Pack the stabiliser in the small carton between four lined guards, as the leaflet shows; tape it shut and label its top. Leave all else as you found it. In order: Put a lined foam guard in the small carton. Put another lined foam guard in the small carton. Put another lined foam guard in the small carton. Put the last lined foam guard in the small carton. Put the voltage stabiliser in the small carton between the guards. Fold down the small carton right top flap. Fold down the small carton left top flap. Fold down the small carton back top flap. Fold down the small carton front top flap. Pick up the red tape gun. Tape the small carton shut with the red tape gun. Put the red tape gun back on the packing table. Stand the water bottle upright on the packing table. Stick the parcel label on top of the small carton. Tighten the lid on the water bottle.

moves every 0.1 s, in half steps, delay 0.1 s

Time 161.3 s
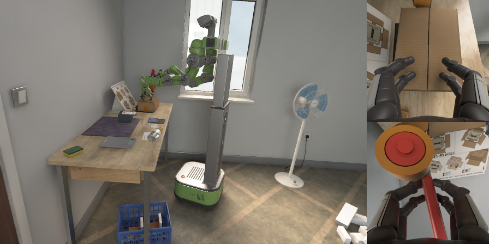C519 R418591847412547503492492401016t517484646i518516647m482520648r482488644e531590799 L413635794504582557600500492054t518536647i518465646m482465647r482535646e475574717

R495500440510500499500i500465478m500461478r500524488 Lr500507501
R495498437507500500500 Lm500495500
R495498437504498500500r499523489
R496496443502498501500 Lm500497500
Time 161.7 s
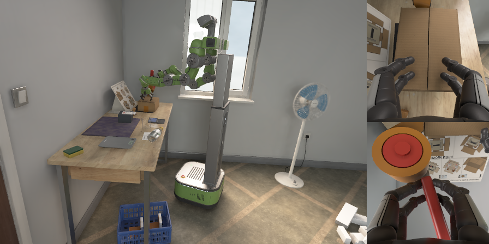C519 R418591836412547509492504400016t517483646i518515647m482521649r482489643e534592793 L413635794504582557600500492054t518536647i518465646m482462647r482536646e475574717

R498500461m499460477r499522490 Lm500501500
Ri499466479m499462479r499526488 Lm500504499r500505501
Ri499468481m499466481r499530485 Lr500504501
R501508503498500499500i499469482m499467482r499532483 Lr500503501
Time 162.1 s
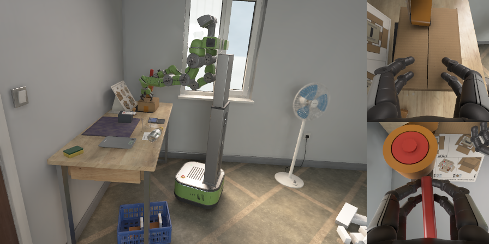C519 R417590830412546509492504400015t518482647i518514645m482515646r482484646e535592791 L414635794505582558600500492055t518536647i518465646m482462647r482538647e475574717

Ri499470483m499468483r499532483
Lr500502501
R503504499 Lr500501501
R502488508
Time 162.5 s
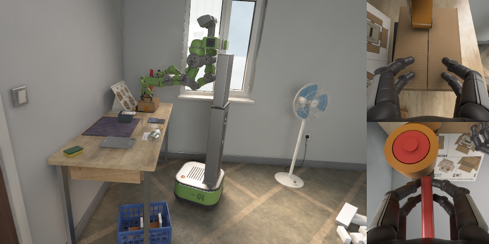C519 R417590830412546508492503400015t518482647i518514645m482515646r482483646e534592791 L414636794505582557600500492055t518536647i518465646m482464646r482538647e475574717

R502470523
R505464548496502500500t500528486i499470483m499468482r499532483 Lr500501500
R507474568489504498500 Lr500499500
R509488586484504495500 Lm500500501
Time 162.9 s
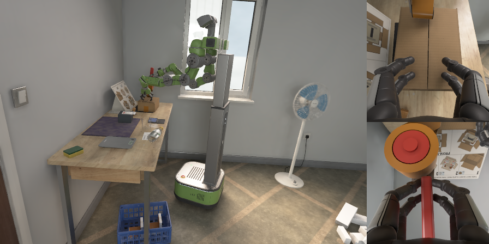C519 R417586837412547508491501400015t518482647i518514645m482515646r482484646e532590794 L413635794505582557600500492055t518536647i518465646m482464646r482538647e475574717

R510498594484504492500 Lr500498500
R510504594484504492500
R509508584487504494500 Lr500497500
R508510566i499470484m499467482r499532482
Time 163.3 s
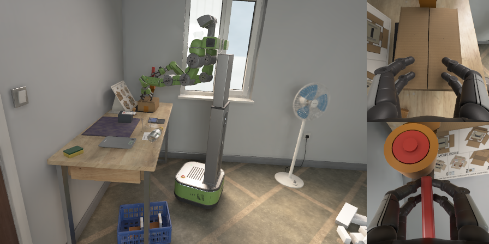C519 R419586856415552504489489401015t518482647i518514645m482515646r482484646e527584805 L413635794504582557600500492055t518536647i518465646m482464646r482538647e476574716

R507510549 Lr500496500
R505506527500502500500 Lr500495500
hold
Lr500495500
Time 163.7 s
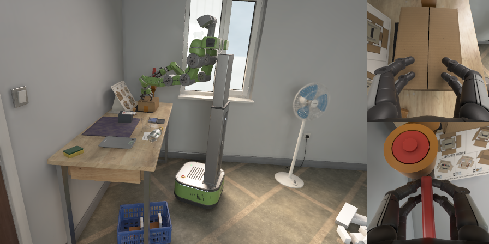C519 R419589866415553503488486402015t518482647i518514645m482515646r482484646e525581812 L413635794504582557600500492055t518536647i518465646m482464646r482538647e476574716

Lr500495500
R500500496i499471485m499467482r499532483 Lr500494500
R500520496500500500500
R502542494497500501500
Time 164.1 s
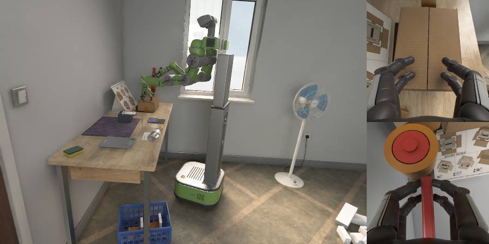C519 R419590865415553504487487402015t518482647i518514645m482515646r482484646e525582812 L414635794504582557600500492055t518536647i518465646m482464647r482536647e476574717

R502558494496500500500 Lr500495499
R500558493496500500500 Lm500501501r500495499
R499548490490500501500 Lr500495499
R500532486483500501500
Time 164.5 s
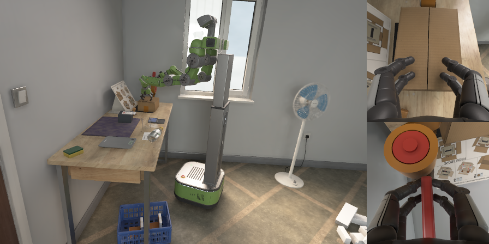C519 R419602864415553501488481403015t518482647i518514645m482515646r482484646e526585810 L413635794504582557600500493055t518536647i518465646m482464647r482534646e476574717

R503516481474500500500
R502500478468500501500t501528486i499471485m499467482r499532482 Lr500497500
R501492479472498503500i499471485m499465480r499530484
R499484483479498503500i499469483m499462479r499526486
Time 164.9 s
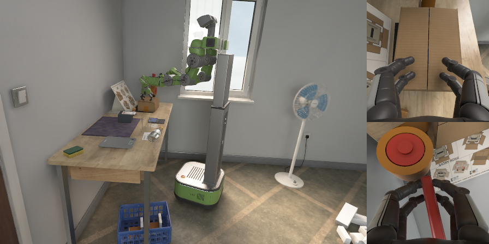C519 R419604861415552491488464407016t518483646i518516647m482520648r482488644e526585812 L414635794504582557600500493055t518536647i518465646m482464647r482534646e476574716

R499472487i499467482m499461478r499524489 Lr500498501
R499460490494500501500i499467481m499460477r499523489 Lm500501500
R499456490499500502500i499467481m499459477r499523490 Lr500499501
R499460490503500499500i499467481m499459477r499523490
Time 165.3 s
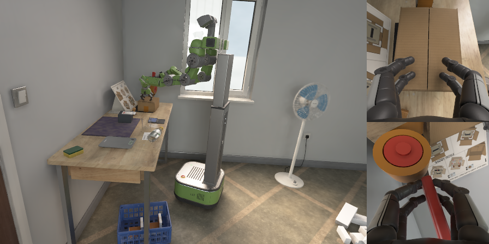C519 R419598860415551491488463408016t518483646i518516647m482521649r482489643e526583812 L413635794504582557600500492055t518536647i518465646m482465647r482534647e476574716

R501464491510500499500i499467480m499459477r499523490 Lm500500499
R501470491514500500500i499467480m499460477r499523490 Lr500500501
R499474478513500499500i499466480m499460476r498523489 Lr500501500
R497480467508500498500i499467481m499460476r498526487
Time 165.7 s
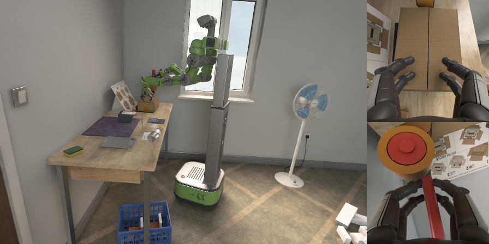C519 R419593859415553496488473405016t518484646i518515646m482518648r482487645e526583811 L413635794504582557600500492055t518536647i518465646m482465646r482534647e476574717

R498486458507500500500i499468482m499461477r498527487
R498496454507498500500i499468482m499462478r498526487 Lm500500501
R499500450510498499500i499467481m499462477r498527486 Lr500502500
R499494450517500499500i499468483m499464479r498530485
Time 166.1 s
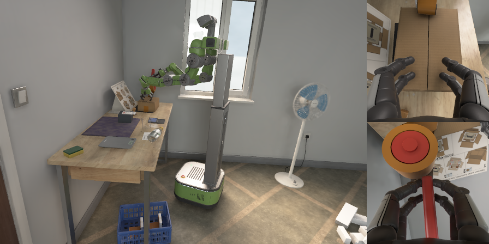C519 R418591851416554499488479403016t519483647i518515646m482516647r482485646e527584806 L413635794504582557600500492055t518536647i518465646m482465646r482534646e476574717

R497496448519500500500i499469483m499465479r499530485
R498496447517500499500i499469483m499465479r499531484 Lr500503501
R497498444515500498500i499469483m499465479r499531484
R496498443515500498500i499469484m499465480r499531484
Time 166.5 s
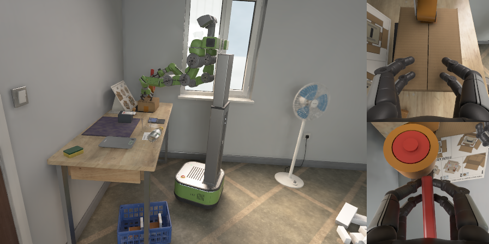C519 R417590839416554507488492401015t519483647i518515645m482516646r482484646e530588797 L414636794504582557600500492055t518536647i518465646m482465647r482535647e476574717

R496500446513500499500i499469484m499465480r499531484
R498500451510500499500i499469484m499465480r499531484
R499502468i499469484m499465480r499531484
Ri499469484m499465480r499531484
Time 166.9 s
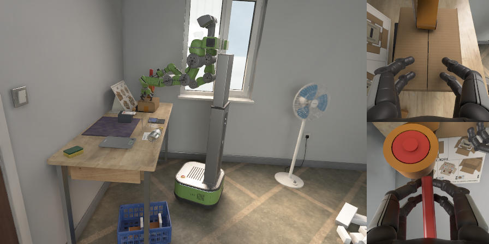C519 R417590830416554510487499401015t519483647i518515645m482516647r482484646e531589792 L414636794504582557600500492055t518536647i518465646m482465647r482535647e476574717

Ri499469484m499465480r499531484 Lr500503500
Ri499470484m499465480r499531484
L503500495
L502482485
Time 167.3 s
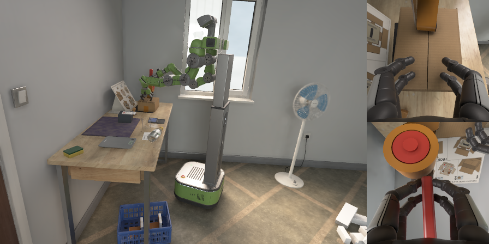C519 R417590830416554510487499401015t519483647i518515645m482516647r482484646e531590792 L414636794504582557600500492055t518536647i518465646m482464647r482536647e476574716

L501458472
L497432453r500499500
L496424431
L495424407
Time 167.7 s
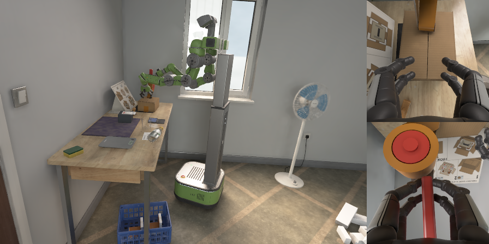C519 R417590830416554510487499401015t519483647i518515645m482516647r482484646e531590792 L413624785504582557600500493055t518536647i518465646m482465647r482537647e478572711

L495432388r500499500
L492438377
L490440373
L490442373
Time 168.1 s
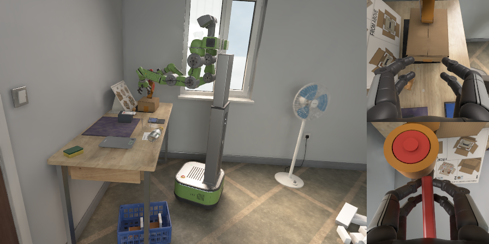C519 R417590829416554510487499401015t519483647i518515645m482516646r482484646e531590792 L412612764504582558600501493055t518536647i518465646m482465647r482536647e481570702

R502502501e497498501 L490446373497500501500e498480454
Re498498499 L491458379490498508500e506486461
L493470384480496516500e519492470
L493480391471492524500
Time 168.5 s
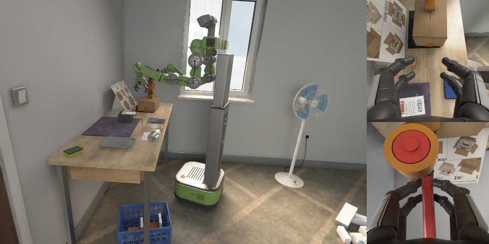C519 R416590829416554510487499401015t519483647i518515645m482516646r482484646e531589792 L409602738499584554600505494055t518536647i518465646m482465647r482536647e483567692

Ri499470485m499465479r499531483 L492490393464490531500
L491496395460490536500
L491500395459490538500
L491500398459488538500
